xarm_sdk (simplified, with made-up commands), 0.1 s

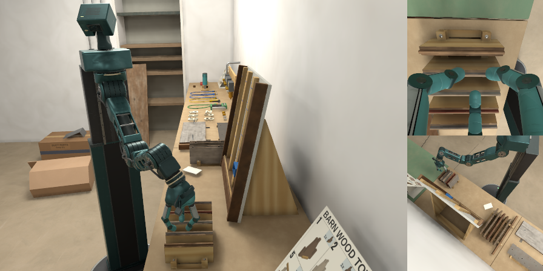R 652 74 988, -8 1 -100, -82 -58 6, 36, tips 0 -26 152, 23 13 153, -23 13 153. Base. Camera 1434 -212 1589, -85 41 -34, 44 90 -2
arm.set_servo_cartesian([652.1, 73.9, 988.4, 176.6, 3.4, -55.0])
arm.set_gripper_position(208)
arm.move_thumb(0.0, -26.1, 152.4)
arm.move_index(22.9, 13.2, 152.5)
arm.move_middle(-23.0, 13.3, 152.5)
base.move(0.0, 0.0, 0.0)

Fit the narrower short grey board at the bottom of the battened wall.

arm.set_servo_cartesian([652.1, 96.7, 975.4, 175.3, 8.2, -56.1])
arm.set_gripper_position(206)
arm.move_thumb(0.0, -26.2, 152.4)
arm.move_index(22.7, 13.0, 152.0)
arm.move_middle(-22.8, 13.1, 152.0)
base.move(0.1, 0.0, 0.0)
